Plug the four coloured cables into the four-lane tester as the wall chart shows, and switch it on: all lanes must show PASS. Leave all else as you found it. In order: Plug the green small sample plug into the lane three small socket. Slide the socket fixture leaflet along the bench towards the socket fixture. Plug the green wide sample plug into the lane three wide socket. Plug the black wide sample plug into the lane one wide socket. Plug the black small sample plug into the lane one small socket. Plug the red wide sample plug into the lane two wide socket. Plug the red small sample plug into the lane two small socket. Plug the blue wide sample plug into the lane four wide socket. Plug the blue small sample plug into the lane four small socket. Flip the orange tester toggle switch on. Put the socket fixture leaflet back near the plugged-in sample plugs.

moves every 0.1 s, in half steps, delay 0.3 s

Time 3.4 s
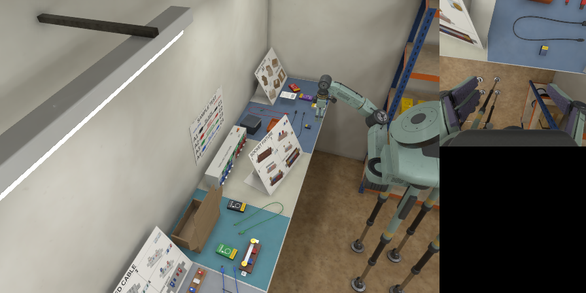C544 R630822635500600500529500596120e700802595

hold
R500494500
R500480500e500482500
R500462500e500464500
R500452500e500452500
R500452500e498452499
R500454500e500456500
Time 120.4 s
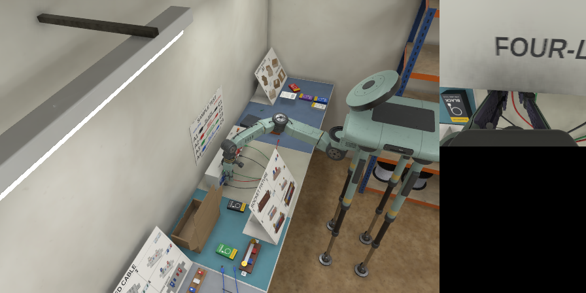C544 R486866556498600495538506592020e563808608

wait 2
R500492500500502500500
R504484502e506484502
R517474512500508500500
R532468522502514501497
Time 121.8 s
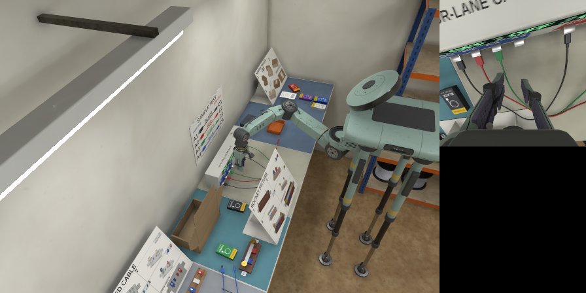C544 R505854569496600497564505577033e580797625

R574514582500540496500e585516556
R572514581502540496500e590500545
R576516582501540498500e597500542
R574514582501540498500e597496533
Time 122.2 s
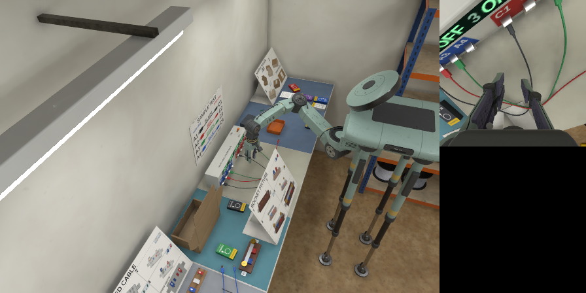C544 R521854585496600498584504555033e597797639

R574514582500540496500e595500527
R573514579500540496500e594500520
R574516582499540497500e598502516
R574516582501540498500e598502509
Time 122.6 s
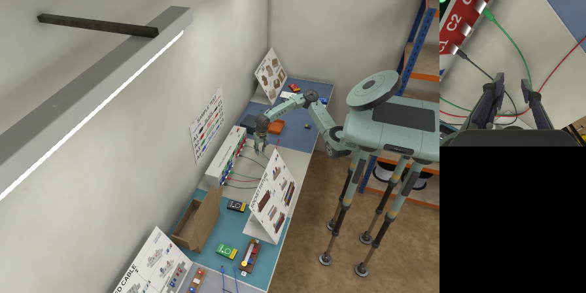C544 R537857602497600499596503529033e617798647

R574514582501540498500e596504504
R573514579500540496500e590504499
R565512571500536496500e579502494
R555512560501530498500e564504493
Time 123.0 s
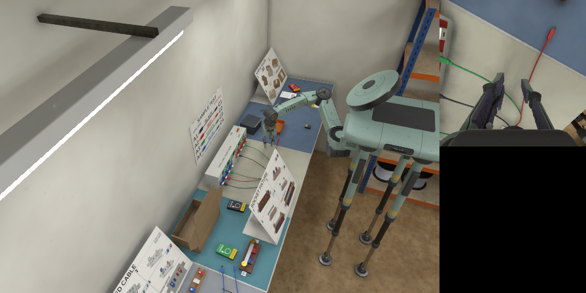C544 R552860618498600500600502500033e638798651

R539508545501522498500e546502494
R525504528501514498500e526500496
R512502514e514498497
hold
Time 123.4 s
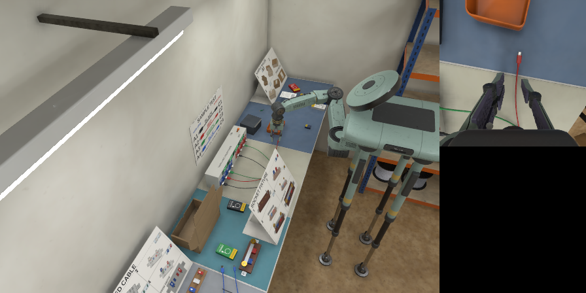C544 R566863633499600500597500474033e655799650

R500500500500500500500
hold
hold
hold
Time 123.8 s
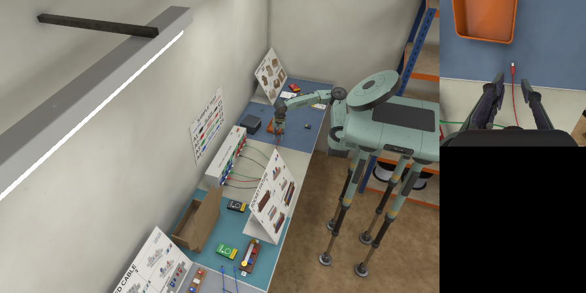C544 R569863637500600500595500468033e659799650

hold
R500516500
R500532500
R502546501500498500500
R502548501
R500540500
R500522500
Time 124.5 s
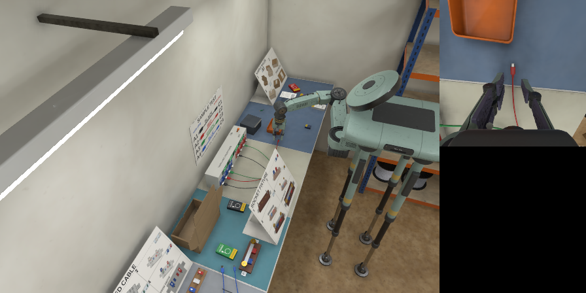C544 R569867637500600500595500468033e658801650

R502508501
hold
R500502500
R500502500500500500467
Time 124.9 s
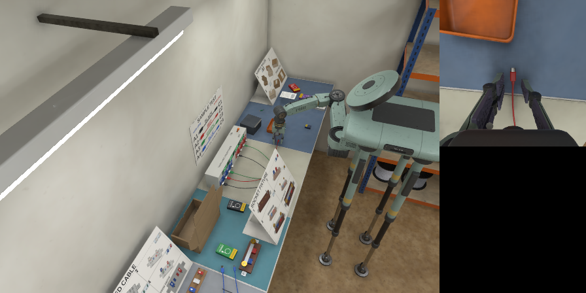C544 R569875637500600500595500469033e658805652

hold
hold
hold
hold
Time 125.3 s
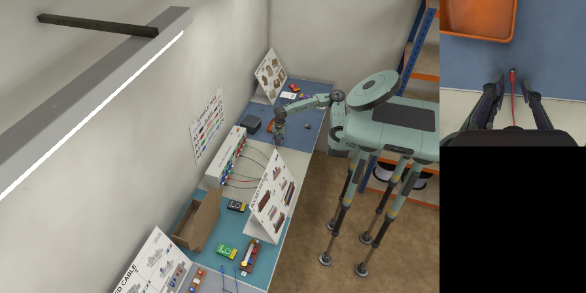C544 R569875637500600500595500469032e658805652

hold
hold
hold
hold
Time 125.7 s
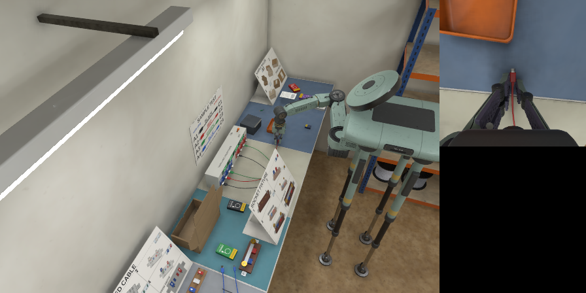C544 R569875637500600500595500469011e658805652

hold
R500492500
R498482499500498500500e497484497
R493466497500492500500
R482450492500480500500
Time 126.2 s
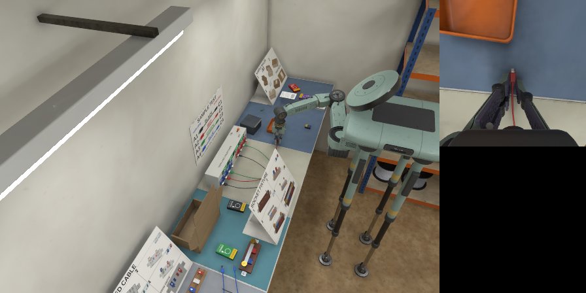C544 R569875637500600500595500469010e658805652

R468438482500464500500
R453434473500448500500
R436442466500434500500e427486504
R424456459500426500500e412488502
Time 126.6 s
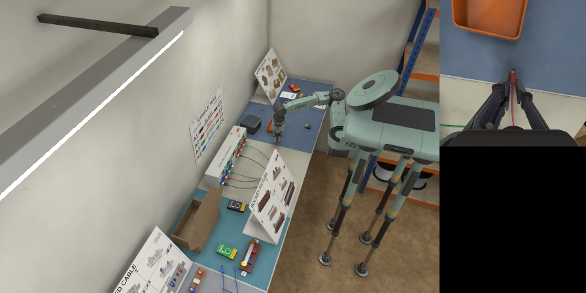C544 R567867636500600500598500479010e657802651

R414472452500420500500
R409486448500420500500
R405496447500422500500
R405500448502422501500e392514484
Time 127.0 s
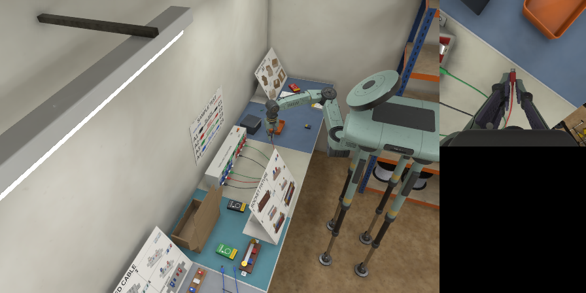C544 R553855629500600500596500527010e643799651

R408508450501424503500e400516479
R411514453499426502500e408518476
R425526466499438502500e427520478
R439536476501452503500e442526482
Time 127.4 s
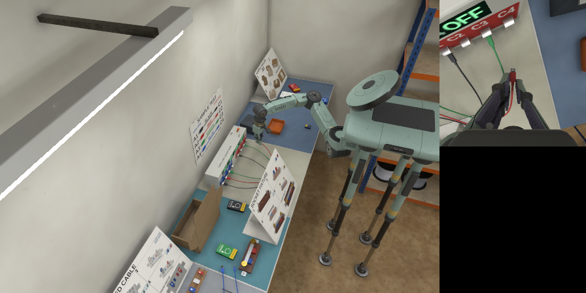C544 R533854618501600500566500575010e620802650

R459542489501472503500e463526489
R474538500501486503500
R486528503
R492516503
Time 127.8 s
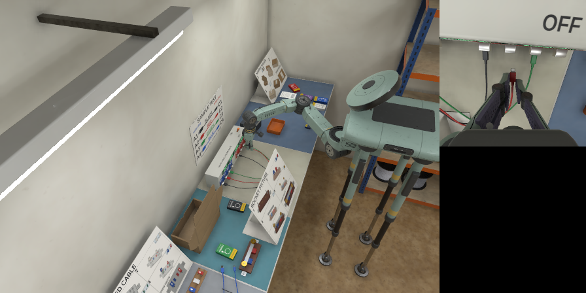C544 R519860611500600500532500595010e603806645

R497508503
hold
hold
hold
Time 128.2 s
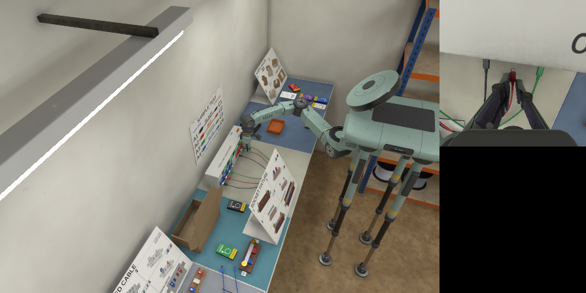C544 R516865611499600500528500596010e600810644

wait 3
R490498502499500497500
R482498506
R484500506499500497500
hold
R498500506
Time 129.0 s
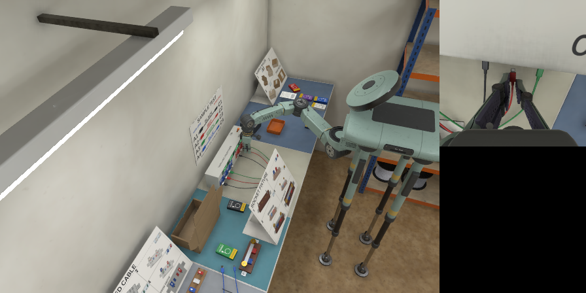C544 R515865611500600500528500596010e600810644

R499500506
R501500509
R501500509
R499500506502508501500
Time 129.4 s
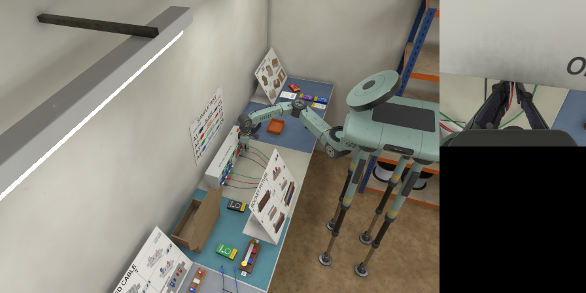C544 R513866612501600499528500596010e598811643

R496500505502516501500
R493500501502520501500
R491500501502520501500
R492500503502514501500
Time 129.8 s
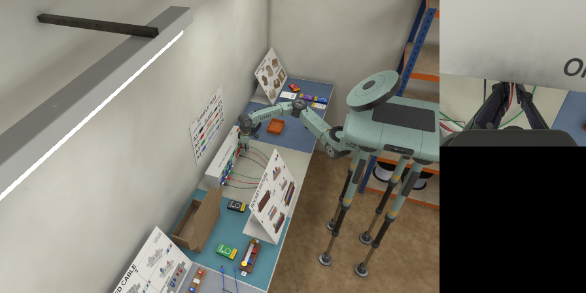C544 R513866612501600499529501596010e598811643

R494500504
hold
hold
R491500507
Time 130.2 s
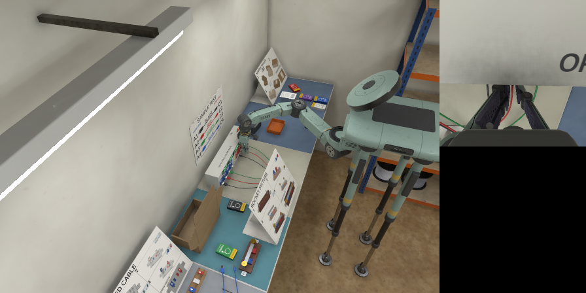C544 R513866612502600499539500592010e597811642

R486500507
R483500508e493492495
R480500511
R483500510
hold
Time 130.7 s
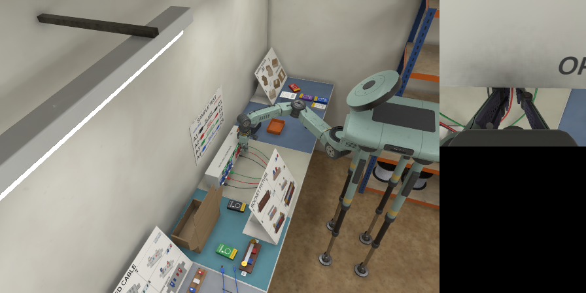C544 R512865612502600499540500592010e596811642

R494500504
R503500499502502505521
R504500500
hold
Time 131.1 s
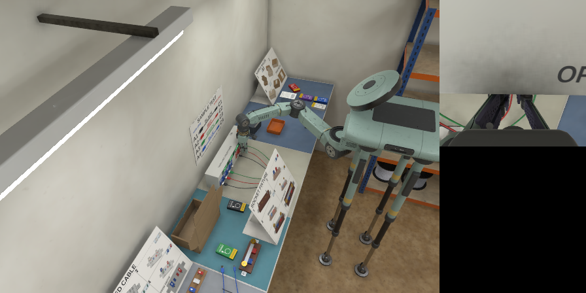C544 R511865612503600499540500592010e595810641

hold
hold
hold
hold
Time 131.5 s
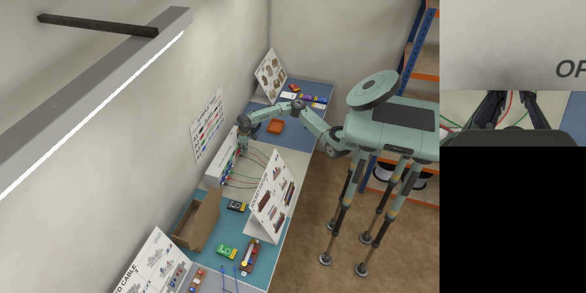C544 R512866612501600499541500591025e597810642

hold
R501492498
R501482498
R503462499500502500500
R506446501500508500500
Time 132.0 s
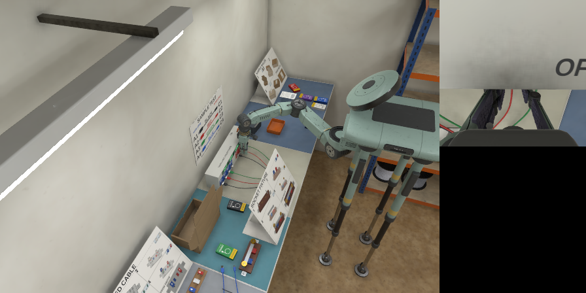C544 R512865612501600500541500591031e597810642

R515424500500522500500e510458496
R522412499500536500503e519444495
R531400498500548500500e528438495
R540394498500558500500e533436494
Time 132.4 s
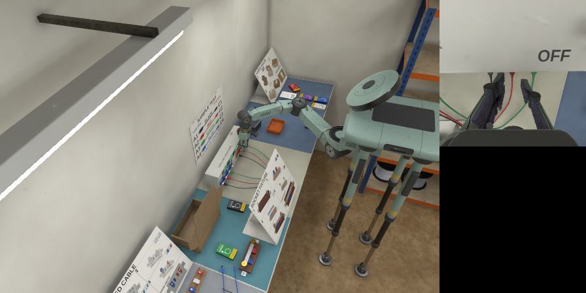C544 R513856612501600499545500590031e597807642

R542394498500562500500e534436491
R542392498500564500500e536432487
R543392497500564500500e536432481
R543394497501562498500
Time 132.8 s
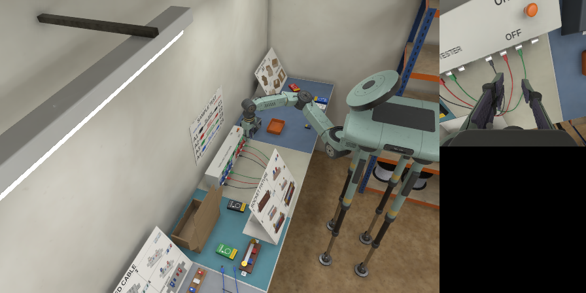C544 R520835612500600500574500568034e603795641

R538402497501558498500e520460484
R531416498500550500500e513474490
R523442501498536499500
R515464500499522497500
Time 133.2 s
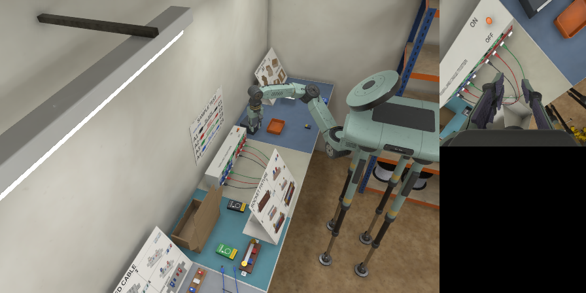C544 R529813611500600500596500529034e611781637

R506484501501510498500
R500496500500504500500
R500500500
hold
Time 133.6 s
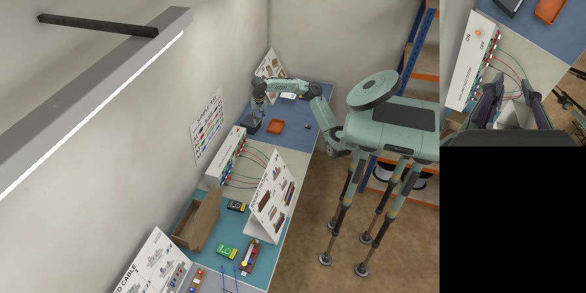C544 R533802611500600500600500506034e613776635

hold
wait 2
B500502500
B499505500
B499507500
